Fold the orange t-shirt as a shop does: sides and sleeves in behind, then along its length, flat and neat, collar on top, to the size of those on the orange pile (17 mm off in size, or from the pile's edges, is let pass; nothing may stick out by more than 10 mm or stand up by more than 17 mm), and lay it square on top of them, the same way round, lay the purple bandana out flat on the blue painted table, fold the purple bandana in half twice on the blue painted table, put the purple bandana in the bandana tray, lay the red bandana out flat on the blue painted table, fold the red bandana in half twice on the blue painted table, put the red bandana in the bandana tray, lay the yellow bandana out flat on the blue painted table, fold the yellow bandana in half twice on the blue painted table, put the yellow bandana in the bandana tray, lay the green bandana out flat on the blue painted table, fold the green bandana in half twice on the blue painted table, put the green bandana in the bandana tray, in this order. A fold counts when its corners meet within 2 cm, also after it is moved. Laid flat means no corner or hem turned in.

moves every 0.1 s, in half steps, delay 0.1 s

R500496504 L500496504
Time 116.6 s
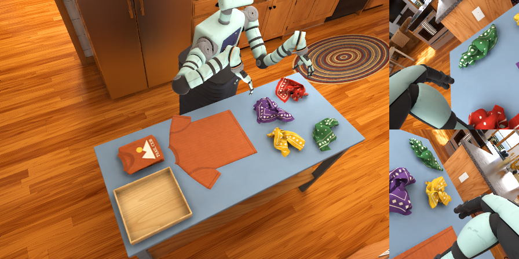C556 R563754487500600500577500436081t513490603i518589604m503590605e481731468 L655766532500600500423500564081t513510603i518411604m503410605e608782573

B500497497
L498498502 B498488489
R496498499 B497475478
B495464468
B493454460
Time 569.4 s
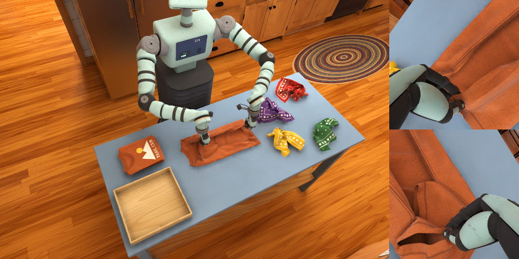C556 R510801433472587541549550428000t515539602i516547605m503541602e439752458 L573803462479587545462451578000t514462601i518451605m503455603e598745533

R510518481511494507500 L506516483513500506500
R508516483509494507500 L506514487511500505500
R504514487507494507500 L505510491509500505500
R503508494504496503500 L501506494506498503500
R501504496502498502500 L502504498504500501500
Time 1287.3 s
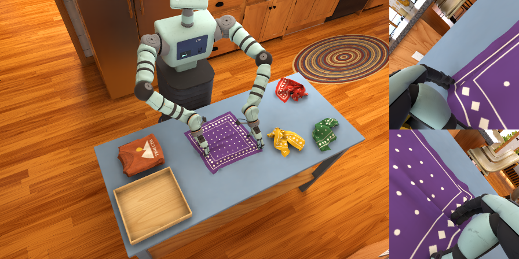C556 R512816427500600500552499415059t513504605i517575605m504575605e438731456 L585817441501600499443501582081t512510603i518412605m504411605e591737524

R497502506500508502500t500496500i500504500m500507500
R495502509t500498500i500502500
R495502507502502500500t500495500i500505500m499508500
R497500504502502500500t500498500i500502500 Lm500501500
R497500506502504502500t500495500i500505500m499508500
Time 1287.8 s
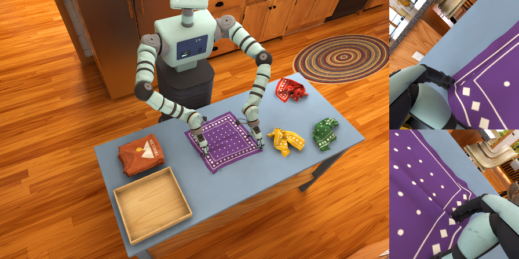C556 R511816429501600499548499412070t513499605i518580605m504582605e438731457 L585817441501600499443501582081t512510603i518412605m503410605e591737524

R497502506t500496500i500503500
R497502506t500495500i500505500m500507500
R497500506500502500500
R497500506t500495499i500504500m500505500
R497500506502502500500
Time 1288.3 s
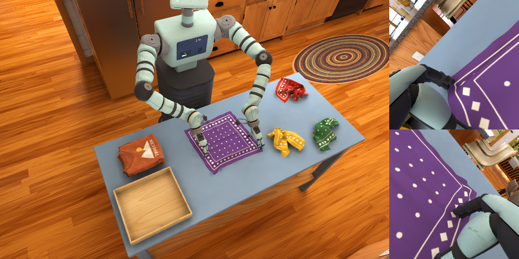C556 R511817430500600499546499411081t513493604i518586605m503591605e438731457 L585817441501600499443501582081t512510603i518412605m503411605e591737524

Rt500496499m500501500
R499500504t500499500m500499500
R498502502m500498500
Rt500501500m500497500
Rm500496501
Rm500495501
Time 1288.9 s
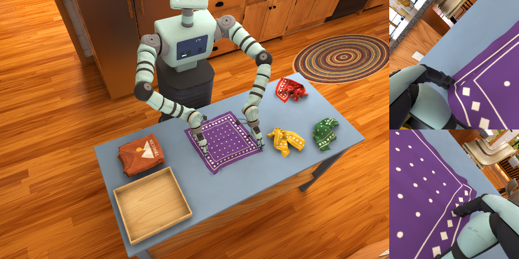C556 R511817430501600500546499411081t513490603i518587605m503593604e437732457 L585817441501600499443501582081t512510603i518412605m503411605e591737524

Rm500495501
Ri500502499m500494501
Rm500494501
Rm500493501
R499500504t500501500m500493501 Lt500498501i500501500m500503500
R499496504t500501501 L498492502m500504501
R499490504i501504499m500494502 L498486502
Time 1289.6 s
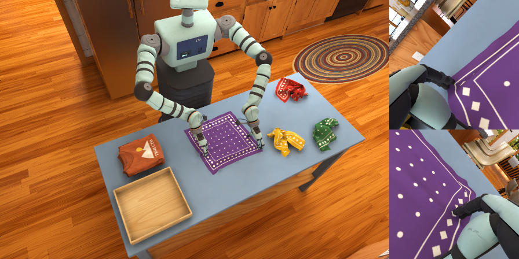C556 R511817430501600499546499411081t513491603i517585605m503588605e437732457 L585817441501600499443501582081t512510603i518414605m503412605e591737524

R498480502i500503499m500496501 L500478502m500501500
R498470502i500502499m500501500 L500472502
R498468502m500504499 L499470504
R500472502 L499470504t500501500i500496499m500498500
R500476502t500499500i500503499m500504500 L497476506i500495499m500497500
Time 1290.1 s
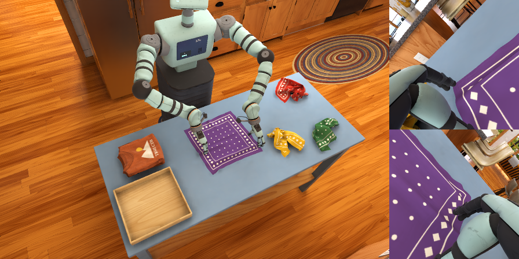C556 R510811431500600500546500411081t513491604i517585606m503586605e436728456 L585811441501600499443501582081t512509604i518417606m503414605e592733525

R500480502 L493482509500502500500
R498482502 L490482515
R498484502 L487482524500504500500
R498484502 L482484531
R498482502 L478484537500504500500
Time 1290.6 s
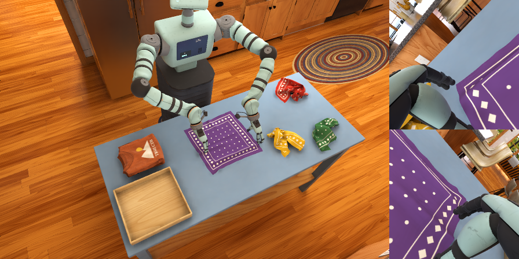C556 R510807431500600500546500411081t513490604i518587605m503589606e435725456 L582806445501600499445502583081t512509604i518414605m503411605e595729527

R498484502 L475484539500506502500
R498486502 L475486539502506502500e511484511
R498488500 L476488537502506500500e507482507
R498488500 L476488535500506500500
R498488502 L478488533500504502500
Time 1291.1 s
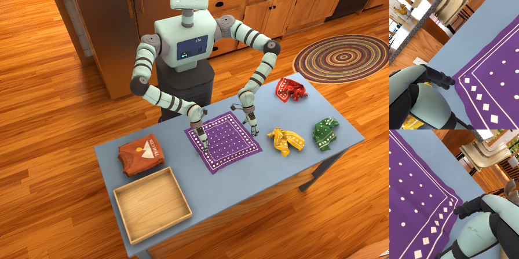C556 R510803430500600500546500411081t513490604i518587605m503589606e434723456 L576803455501600499449501586081t512509604i518414605m503411605e599724531

R498490502 L482492531502504500500
L487494522
L492494513500502500500
R498496502 L495496509
hold
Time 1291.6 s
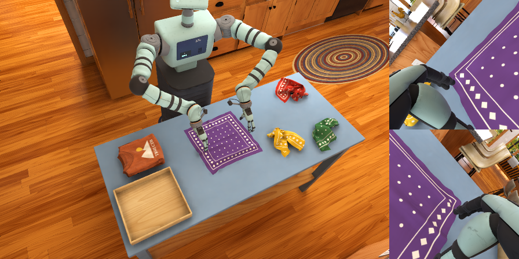C556 R510802430500600500546500411081t513490604i518587605m503589606e434722457 L572801461501600499452501587081t512509604i518414605m503411605e602722534

hold
R500500502 L500500502
R500504502 L500504502
R498510500498500500500 L498510502
R498514500 L498514502500502500500
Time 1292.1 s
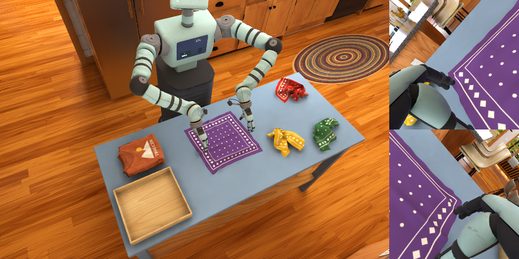C556 R510803430500600500546500411081t513490604i518587605m503589606e434722457 L572803461501600499451501587081t512509604i518414605m503411605e602723534

R498518498 L500518502
R498522498e510514499 L500522502
R498524498 L500524502500502500500
R500524500 L502524502
R498522500 L502524502
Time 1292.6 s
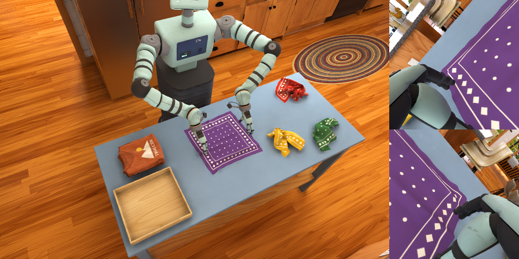C556 R510810429500600500546500411081t513490604i518587605m503589606e435726456 L572809461500600500453501588081t512509604i518414605m503411605e601727533

R498522498498500500500 L500522504500502500500
R498518498 L499520504
R498516500 L498516502
R498512500 L500510502
R500504500 L500506502
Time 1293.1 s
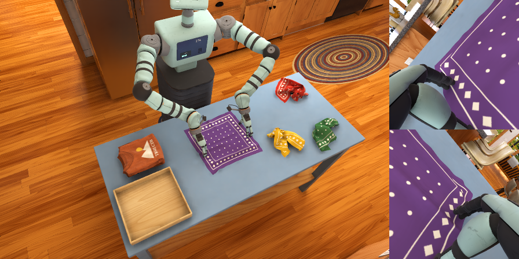C556 R509816429500600499546499411081t513490604i518587605m503589606e436731456 L572815461500600500454500589081t512509604i518414605m503411605e601732533

R500500502
hold
hold
L500498502
R498500502 L500500502
L498502502
